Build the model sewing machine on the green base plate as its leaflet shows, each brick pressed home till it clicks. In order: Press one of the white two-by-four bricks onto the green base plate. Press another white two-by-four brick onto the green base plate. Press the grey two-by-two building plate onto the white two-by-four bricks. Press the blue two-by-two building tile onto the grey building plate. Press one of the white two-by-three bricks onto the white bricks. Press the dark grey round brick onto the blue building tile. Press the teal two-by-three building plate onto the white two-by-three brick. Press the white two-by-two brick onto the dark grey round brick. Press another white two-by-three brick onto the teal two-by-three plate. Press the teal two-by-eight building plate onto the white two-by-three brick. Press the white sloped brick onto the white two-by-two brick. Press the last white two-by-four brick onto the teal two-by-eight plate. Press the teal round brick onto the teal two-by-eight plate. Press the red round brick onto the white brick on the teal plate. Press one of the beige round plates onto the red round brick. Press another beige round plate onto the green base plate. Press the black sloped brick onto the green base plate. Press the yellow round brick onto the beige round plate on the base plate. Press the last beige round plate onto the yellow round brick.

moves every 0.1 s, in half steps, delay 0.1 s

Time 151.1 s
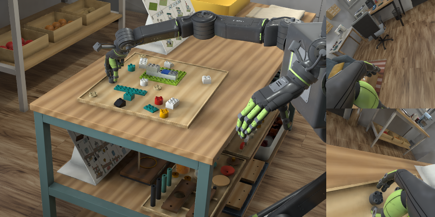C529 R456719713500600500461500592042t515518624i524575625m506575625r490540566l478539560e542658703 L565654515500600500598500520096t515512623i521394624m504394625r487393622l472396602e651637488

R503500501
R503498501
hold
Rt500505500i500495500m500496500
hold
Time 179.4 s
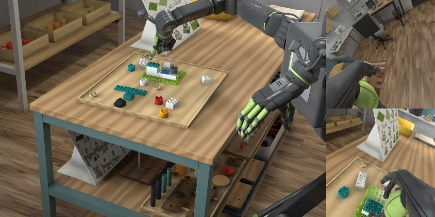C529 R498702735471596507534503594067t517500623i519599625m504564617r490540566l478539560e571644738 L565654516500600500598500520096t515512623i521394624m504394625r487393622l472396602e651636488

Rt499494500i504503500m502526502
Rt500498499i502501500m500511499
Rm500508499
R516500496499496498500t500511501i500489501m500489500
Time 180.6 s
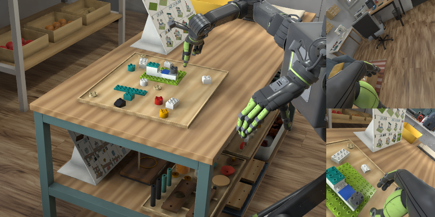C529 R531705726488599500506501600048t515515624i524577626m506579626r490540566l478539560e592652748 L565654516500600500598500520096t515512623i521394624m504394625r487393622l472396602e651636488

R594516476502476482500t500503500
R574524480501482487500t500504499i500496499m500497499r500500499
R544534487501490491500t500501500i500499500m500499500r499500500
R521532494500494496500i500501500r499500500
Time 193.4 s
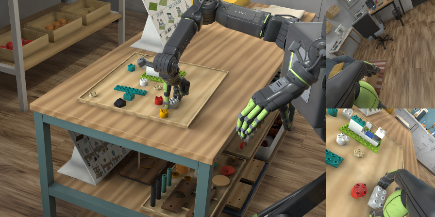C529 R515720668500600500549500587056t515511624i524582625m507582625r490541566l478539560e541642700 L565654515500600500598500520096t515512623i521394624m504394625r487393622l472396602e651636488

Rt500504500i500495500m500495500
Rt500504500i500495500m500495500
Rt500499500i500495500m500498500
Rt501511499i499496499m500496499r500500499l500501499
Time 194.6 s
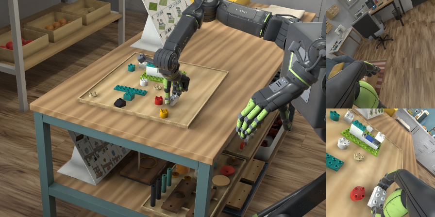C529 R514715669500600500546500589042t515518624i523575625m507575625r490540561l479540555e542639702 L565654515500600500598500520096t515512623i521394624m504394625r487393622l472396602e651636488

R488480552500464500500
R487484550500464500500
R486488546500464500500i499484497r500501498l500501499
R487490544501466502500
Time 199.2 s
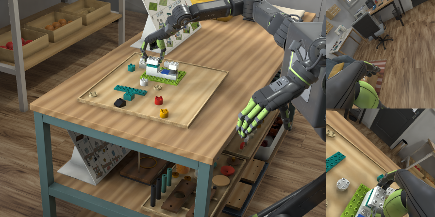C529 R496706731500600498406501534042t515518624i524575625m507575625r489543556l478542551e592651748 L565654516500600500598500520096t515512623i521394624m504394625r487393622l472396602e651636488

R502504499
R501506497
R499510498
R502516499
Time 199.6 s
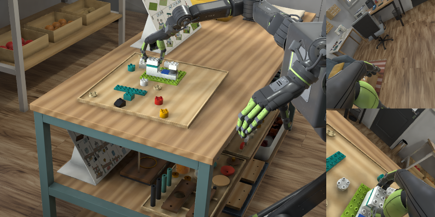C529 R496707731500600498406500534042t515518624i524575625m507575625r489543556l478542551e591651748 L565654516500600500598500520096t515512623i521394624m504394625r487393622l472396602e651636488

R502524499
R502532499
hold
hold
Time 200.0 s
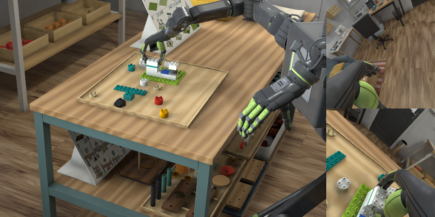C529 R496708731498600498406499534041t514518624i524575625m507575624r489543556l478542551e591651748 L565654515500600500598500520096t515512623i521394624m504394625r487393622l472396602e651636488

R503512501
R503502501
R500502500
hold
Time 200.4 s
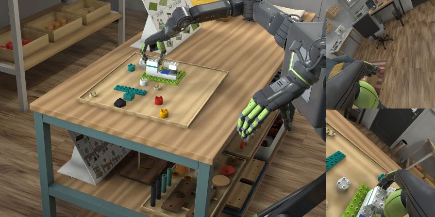C529 R496708731500600498406500534042t515518624i524575625m507575625r489543556l478542551e591651748 L565654515500600500598500520096t515512623i521394624m504394625r487393622l472396602e651636488

R502502499
hold
Rt502524495i499488498m499488497
R502500499t501508499i500496499m500496499
R502496499t500499500i500501500m500501500
R500482500t500497500i500503500m500503500
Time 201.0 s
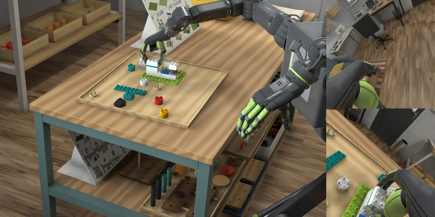C529 R496708731500600498406500534043t515517624i524575625m506575625r489543556l478542551e591651748 L565654515500600500598500520096t515512623i521394624m504394625r487393622l472396602e651636488

R500464500t500496500i500505500m500505500
R500458500t500493500i500509500m500509500r500499502l501498502
R502466499t500495500i500505500m500505500r500498506l501497503
R499480498t500498500r500499504l500499504
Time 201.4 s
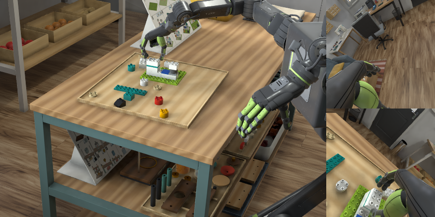C529 R496702731500600498406501534053t515513624i524581625m507581625r489542557l478541551e592651748 L565654516500600500598500520096t515512623i521394624m504394625r487393622l472396602e651636488

Rl500499503
Rr500500502
R500498500l501500502
Rr500500502l501500502
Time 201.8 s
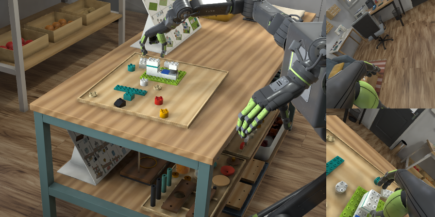C529 R496700731500600498406501534058t515511624i524583625m507583625r490541562l478539556e592651748 L565654516500600500598500520096t515512623i521394624m504394625r487393622l472396602e651636488

Rt501498501i499503501m499495499r500500502
Rt500491501i496511501m498479490r500500502l500500502
Rt500483500i494516500m499467472r500500502
Rt500481498i494515498m500468458l500500502
Rt501486498i495512497m502483464r500499501
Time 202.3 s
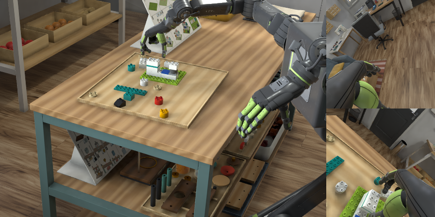C529 R496699731500600498406501534061t515502625i521594626m504561613r490541565l478539558e592651748 L565654516500600500598500520096t515512623i521394624m504394625r487393622l472396602e651636488

Rm501494478
Rt500498499r500499501
Rm500499496
hold
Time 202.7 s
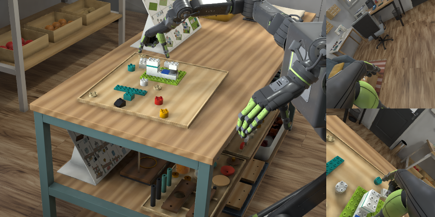C529 R496699731500600498406501534072t516488623i516606624m506544576r490540566l478539560e592651748 L565654516500600500598500520096t515512623i521394624m504394625r487393622l472396602e651636488

Rt500499500
hold
hold
hold
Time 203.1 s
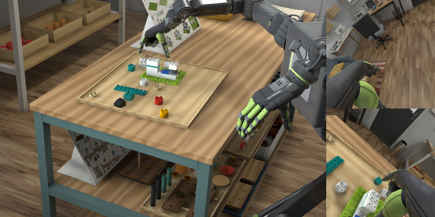C529 R496699731500600498406501534072t515487623i516606623m506543574r490540566l478539560e592651748 L565654516500600500598500520096t515512623i521394624m504394625r487393622l472396602e651636488

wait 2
R481506484501502502500t500509501i500484501
R460514468501506504500t500512501i500481497
R444520455503508503500t500513501i500484494
R435524448504510505500t500510497i500486483
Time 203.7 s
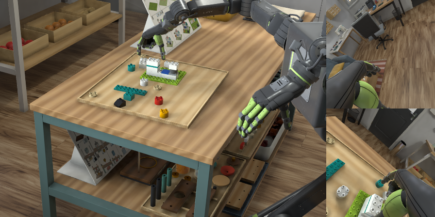C529 R490702727498600498407499536053t515497624i516588623m506543574r490540566l478539560e583647745 L565654516500600500598500520096t515512623i521394624m504394625r487393622l472396602e651636488

R431526443503510507500t500511491i501489487
R431526443503512507500t500513483i500497492e419478448
R431524443505512507500t500510486i500498498e418482440
R431522445505512507500t500505495i500499499
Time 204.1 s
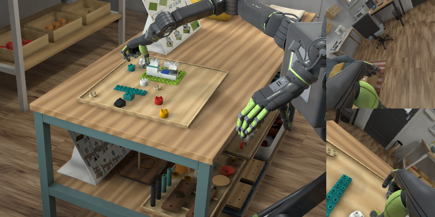C529 R476707716495600501410495543034t516511616i516577609m506543574r490540566l478539560e569644737 L565654516500600500598500520096t515512623i521394624m504394625r487393622l472396602e651636488

R435526448505510507500t500505503i501492497m500500498r500501498l501500498
R441528452505508507500t500502498i500499499m501500500r500501500l501500500
R458528465501506504500t500506497i501495499m500500499r500500499l501500499
R475526480501504502500t500499496i499502501m500500501r500500501l500500501
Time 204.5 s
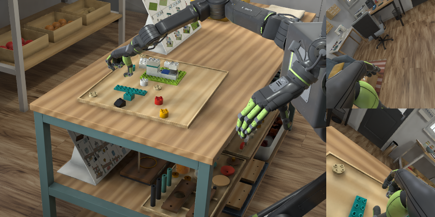C529 R461713705491599505414489550025t516518611i517572606m506543573r490541565l479539559e554645722 L565654515500600500598500520096t515512623i521394624m504394625r487393622l472396602e651636488

R488514492t500498500i500501501
R499502496501500502500t501499499i500503501
R503496501
Ri500501500
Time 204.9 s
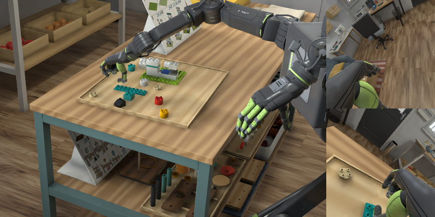C529 R458717702490599506415488551026t516518607i517574608m506543574r490540566l479539560e550647717 L565654515500600500598500520096t515512623i521394624m504394625r487393622l472396602e651636488

hold
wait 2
R501496504
hold
hold
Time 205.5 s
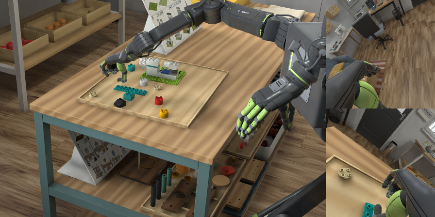C529 R458717702490599506415488551025t517519607i517575608m506543574r490540566l479539560e550647717 L565654515500600500598500520096t515512623i521394624m504394625r487393622l472396602e651636488

R503498501
hold
R502502499
R504512499
R504518500
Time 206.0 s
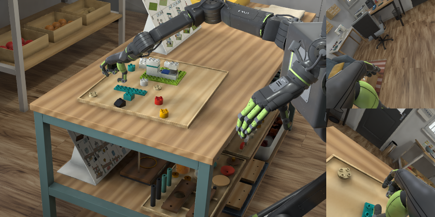C529 R458718702490599506415488551025t517519607i517575608m506543574r490540566l479539560e550647717 L565654515500600500598500520096t515512623i521394624m504394625r487393622l472396602e651636488

R504520500
R503518501
R503514501
R496510501
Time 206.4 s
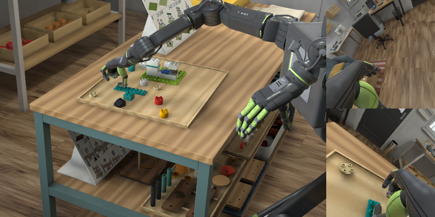C529 R458722703490599506415488551025t517519607i517575608m506543574r490540566l479539560e549649717 L565654515500600500598500520096t515512623i521394624m504394625r487393622l472396602e651636488

R487504505
R478502509
R470502512
R470502512
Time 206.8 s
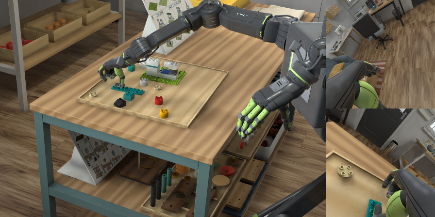C529 R454722704490599506415488551025t516519606i517575608m506543574r490540566l479539560e548650715 L565654515500600500598500520096t515512623i521394624m504394625r487393622l472396602e651636488

R476502509t500499500
R486498508
R497490503
R503480501
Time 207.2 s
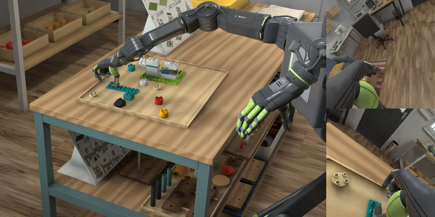C529 R450722705490599506415489551026t517518606i517575608m506543574r490540566l479539560e546652711 L564654515500600500598500520096t515512623i521394624m504394625r487393622l472396602e651636488

R503470501
R503472501t500501500
R502484499
hold
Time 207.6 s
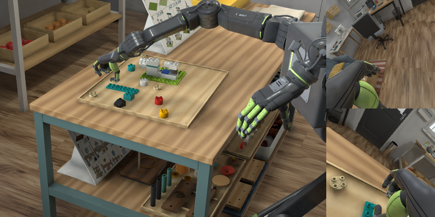C529 R450718705490599506415488551026t516519606i517575608m506543574r490540566l479539560e546650712 L565654515500600500598500520096t515512623i521394624m504394625r487393622l472396602e651636488

hold
hold
R506486500498510501500
R512476497498518501500
R515478494497526499500
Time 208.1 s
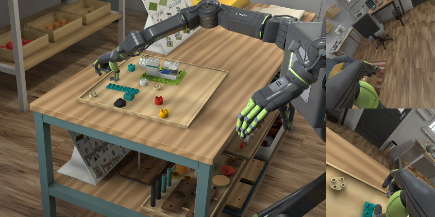C529 R451716705490599506418488555025t516519606i517575608m506543574r490540566l479539560e546648712 L565654515500600500598500520096t515512623i521394624m504394625r487393622l472396602e651636488

R517488493496532500500
R517492493496536500500
R517496493496536500500
R517496493496536500500
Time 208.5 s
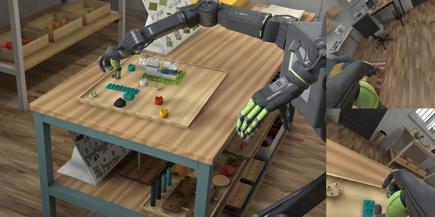C529 R454714704491600505431490572025t516519606i517575608m506543574r490540566l479539560e545647710 L565654515500600500598500520096t515512623i521394624m504394625r487393622l472396602e651636488

R517498495496536501500
R517498493496536501500
R515500494496536500500
R515500494496536501500
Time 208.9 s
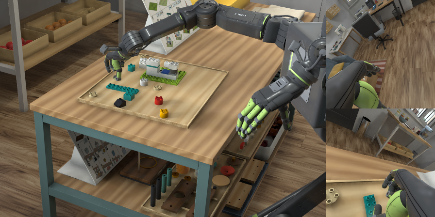C529 R458713702492600504457493590025t516519606i517575608m506543574r490540566l479539560e542648703 L565654515500600500598500520096t515512623i521394624m504394625r487393622l472396602e651636488

R515500494496536501500
R516498496496536501500
R515500494496536501500
R516500496497536503500
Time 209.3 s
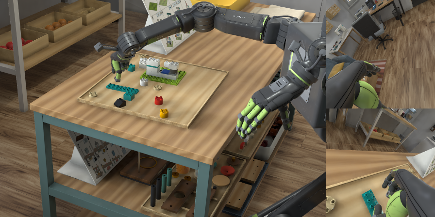C529 R460714700492600503480495598025t516519606i517575608m506543574r490540566l479539560e540649699 L565654515500600500598500520096t515512623i521394624m504394625r487393622l472396602e651636488

R517500493497536503500
R517500495497536503500
R519502493497536503500
R519504493497536503500
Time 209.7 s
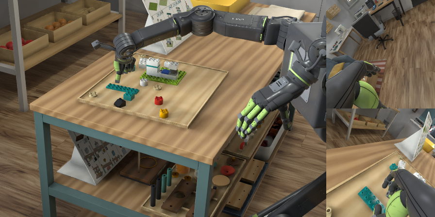C529 R464714699490599503508498600025t516519606i517575608m506543574r490540566l479539560e538651694 L565654515500600500598500520096t515512623i521394624m504394625r487393622l472396602e651636488

R519506493499534503500
R516510496498524501500
R512512497498516501500
R506508500
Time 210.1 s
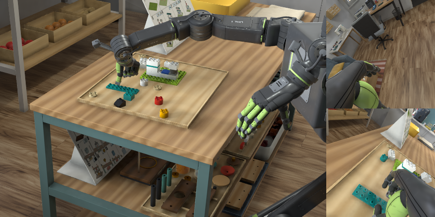C529 R467716697489599504532500595025t516519606i517575608m506543574r490540566l479539560e537654689 L565654515500600500598500520096t515512623i521394624m504394625r487393622l472396602e651636488

R503502501500502500500
hold
R503498501
hold
R501500502
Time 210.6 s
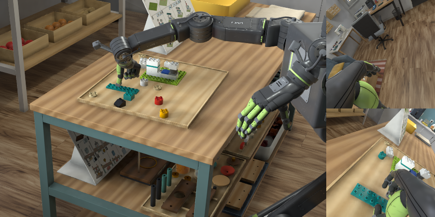C529 R468717697489599504535500594025t516519606i517575608m506543574r490540566l479539560e537655688 L565654515500600500598500520096t515512623i521394624m504394625r487393622l472396602e651636488

R502506499
R501512497
R502520499
R503528501
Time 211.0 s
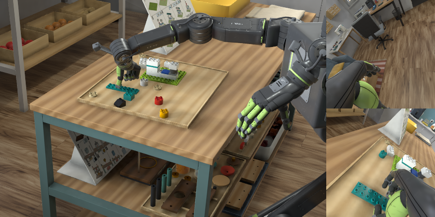C529 R468719697489599504535500594025t516519606i517575608m506543574r490540566l479539560e537656687 L565654515500600500598500520096t515512623i521394624m504394625r487393622l472396602e651636488

R503528501
R501520502
R501510502
hold
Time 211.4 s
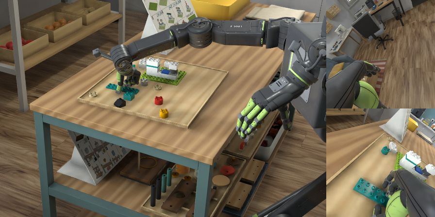C529 R468725697489599504535500594025t516519606i517575608m506543574r490540566l479539560e537659686 L565654515500600500598500520096t515512623i521394624m504394625r487393622l472396602e651636488

R503498501
hold
hold
Rt500505500i500494500
Ri500499500
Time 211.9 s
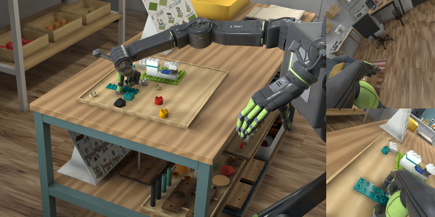C529 R468725697489599504535500594025t516519606i517575608m506543574r490540566l479539560e537659686 L565654515500600500598500520096t515512623i521394624m504394625r487393622l472396602e651636488

Rt500503500i500497499m500500499r500500499l500500499
Rt501507500i501495500m500500501r500499500l501500500
Ri501495500
Rt500502500i500496501m500500501r500500501
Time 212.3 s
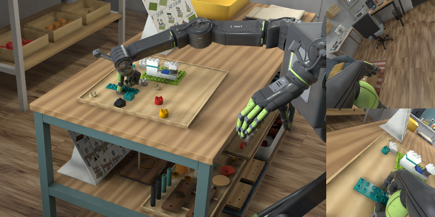C529 R468725697489599504535500594016t517526606i517569607m506543574r490540566l479539559e537659686 L565654515500600500598500520096t515512623i521394624m504394625r487393622l472396602e651636488

Rt500497499i500499499
Rt500499499i501497499m500500497r500501498l500500498
Rt500501499i501497498r500500497
Rt500503499i500496499m500500497r500500497l500500497
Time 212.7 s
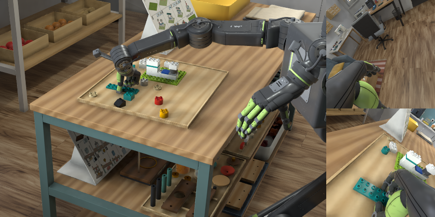C529 R468725697489599504535500594016t517524606i518568607m506543573r490540565l479539559e537659686 L565654515500600500598500520096t515512623i521394624m504394625r487393622l472396602e651636488

Rt500503499m500500497r500500497l501500497
Rt500504499i500495499m500500497r500500497
Ri501495499m500500497r500500497l501501498
R501498502m500500497r500500497l500500498
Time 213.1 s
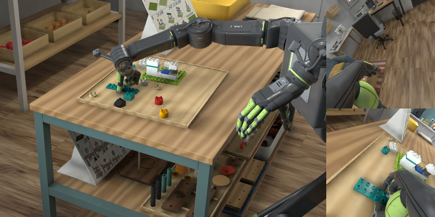C529 R468725697489599504535500594015t517525606i517568607m506543570r490540562l479539556e537659686 L565654515500600500598500520096t515512623i521394624m504394625r487393622l472396602e651636488

R501492502
R501486502m500500497r500501497l500500498
R503474501
R503468501m500500497l500501498
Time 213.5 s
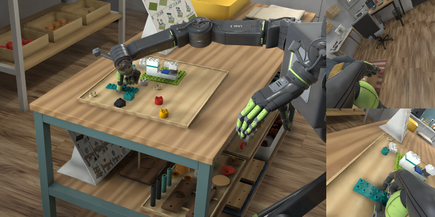C529 R468724697489599504535500594015t517525607i518567608m506543567r490540559l479539553e537658686 L565654515500600500598500520096t515512623i521394624m504394625r487393622l472396602e651636488

R503466501
R503472501m500501498r500501499l500501499
R501484502
R501494502
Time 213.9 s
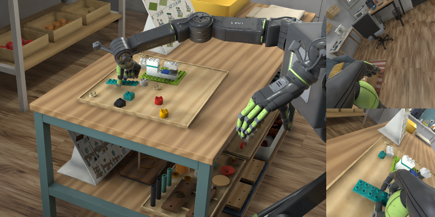C529 R468717696489599504535500594015t517525607i518567608m506544563r490541557l478540551e537654688 L565654515500600500598500520096t515512623i521394624m504394625r487393622l472396602e651636488

Rr499501499l500501499
hold
R503494503
R513478512501500502500
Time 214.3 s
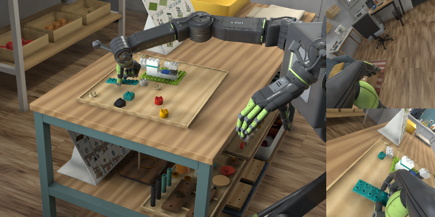C529 R468717696489599504535500594016t517525607i518567608m506544563r490542556l478542551e537654688 L565654515500600500598500520096t515512623i521394624m504394625r487393622l472396602e651636488

R528462523e519460559
R550462541501500504500
R567468555500500506500
R576472563500500506500
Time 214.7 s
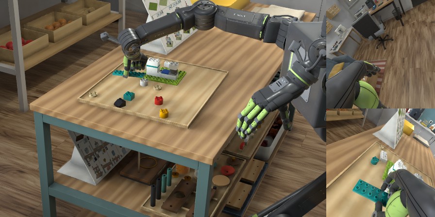C529 R475710703486599506535500594016t517525607i518567608m506544563r490542556l478542551e541647700 L565654515500600500598500520096t515512623i521394624m504394625r487393622l472396602e651636488

R576474563502500506500
R575476561503500507500
R575476561503500507500
R573478560502500506500
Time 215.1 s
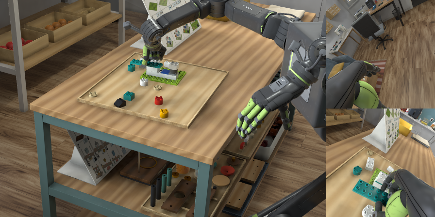C529 R492704717480598507535500594016t517525607i518567608m506544563r490542556l478542551e555643723 L565654515500600500598500520096t515512623i521394624m504394625r487393622l472396602e651636488

R566484554501500504500
R553496542
R534506527501500502500
R516506513
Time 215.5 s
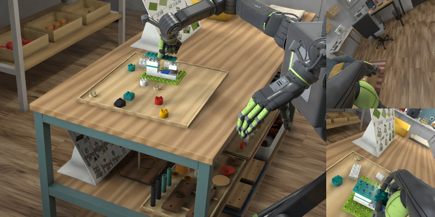C529 R506703728477597508534500594016t517525607i518567608m506544563r490542556l478542551e571644738 L565654516500600500598500520096t515512623i521394624m504394625r487393622l472396602e651636488

hold
hold
hold
R499502498501500497500
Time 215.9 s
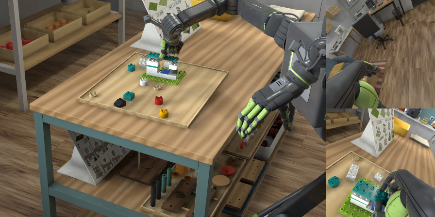C529 R506703728477597508534500594016t517525607i518567608m506544563r490542556l478542551e572645738 L565654515500600500598500520096t515512623i521394624m504394625r487393622l472396602e651636488

R501506497
R501510497
R499510498
R500506500
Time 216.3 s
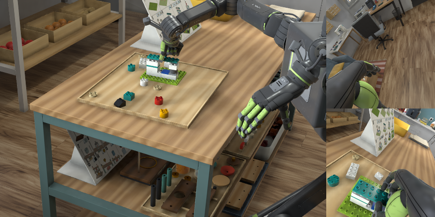C529 R506705728478597509535499594016t517525607i518567608m506544563r490542556l478542551e571645738 L565654515500600500598500520096t515512623i521394624m504394625r487393622l472396602e651636488

hold
hold
hold
R502498499498500501500
R502500499
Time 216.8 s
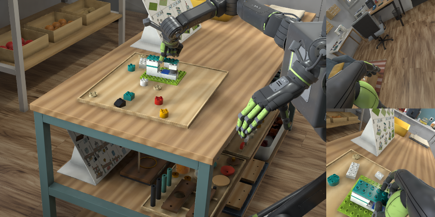C529 R506706728478597508534500594016t517525607i518567608m506544563r490542556l478542551e571645738 L565654515500600500598500520096t515512623i521394624m504394625r487393622l472396602e651636488

R500502500499500503500
R500504500
R502504499
R502506499
